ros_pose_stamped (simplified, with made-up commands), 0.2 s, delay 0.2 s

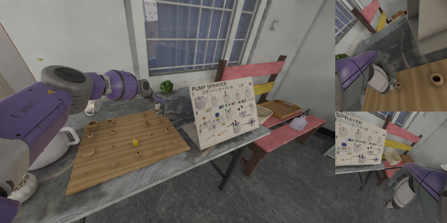R 522 -301 302, 0 0 -100, 100 0 0, 36, tips 14 21 124, 23 72 125, 7 72 125, -10 40 66. L 710 322 59, 0 0 -100, -93 37 0, 3, tips 15 -36 124, 24 -57 125, 6 -51 124, -10 -43 56. Base. Head 25 32. Camera 203 38 441, 77 36 -53, 43 -90 0
right_pose: {position: {x: 0.5223, y: -0.3010, z: 0.3023}, orientation: {x: -0.706, y: -0.709, z: 0.001, w: 0.001}}
right_gripper: {position: 0.0359}
right_thumb: {thumb_x: 0.0144, thumb_y: 0.0214, thumb_z: 0.1241}
right_index: {index_x: 0.0234, index_y: 0.0724, index_z: 0.1251}
right_middle: {middle_x: 0.0067, middle_y: 0.0722, middle_z: 0.1254}
right_ring: {ring_x: -0.0099, ring_y: 0.0403, ring_z: 0.0657}
left_pose: {position: {x: 0.7103, y: 0.3224, z: 0.0594}, orientation: {x: 0.560, y: -0.829, z: 0.001, w: 0.001}}
left_gripper: {position: 0.0032}
left_thumb: {thumb_x: 0.0150, thumb_y: -0.0359, thumb_z: 0.1237}
left_index: {index_x: 0.0242, index_y: -0.0572, index_z: 0.1249}
left_middle: {middle_x: 0.0057, middle_y: -0.0510, middle_z: 0.1245}
left_ring: {ring_x: -0.0105, ring_y: -0.0427, ring_z: 0.0563}
base: {forward: 0.0000, left: 0.0000, turn_left: 0.000}
head: {pan: 0.440, tilt: 0.556}

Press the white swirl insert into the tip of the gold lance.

right_pose: {position: {x: 0.5224, y: -0.3008, z: 0.3023}, orientation: {x: -0.706, y: -0.709, z: 0.001, w: 0.001}}
right_gripper: {position: 0.0360}
right_thumb: {thumb_x: 0.0141, thumb_y: 0.0208, thumb_z: 0.1241}
right_middle: {middle_x: 0.0066, middle_y: 0.0723, middle_z: 0.1253}
right_ring: {ring_x: -0.0099, ring_y: 0.0406, ring_z: 0.0651}
left_pose: {position: {x: 0.7104, y: 0.3224, z: 0.0594}, orientation: {x: 0.564, y: -0.826, z: 0.001, w: 0.001}}
left_gripper: {position: 0.0000}
left_thumb: {thumb_x: 0.0153, thumb_y: -0.0412, thumb_z: 0.1226}
left_index: {index_x: 0.0231, index_y: -0.0524, index_z: 0.1231}
left_middle: {middle_x: 0.0059, middle_y: -0.0495, middle_z: 0.1232}
left_ring: {ring_x: -0.0105, ring_y: -0.0428, ring_z: 0.0562}
base: {forward: 0.0000, left: 0.0001, turn_left: 0.000}
head: {pan: 0.438, tilt: 0.557}
